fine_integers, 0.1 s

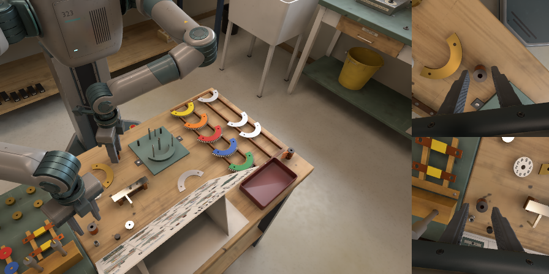R 658 -326 64, 0 0 -100, -18 98 0, 44. L 466 -137 26, 0 0 -100, -77 64 0, 44. Base. Camera 1067 -339 821, -44 48 -76, 66 75 9
65822,-32636,6388,2774,-31248,-3,4448,46626,-13679,2565,13270,-28445,-3,4378,0,0,0

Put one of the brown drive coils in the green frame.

65821,-32640,6386,2774,-31247,-7,4448,46607,-13744,2583,13267,-28448,0,1189,3,-1,2
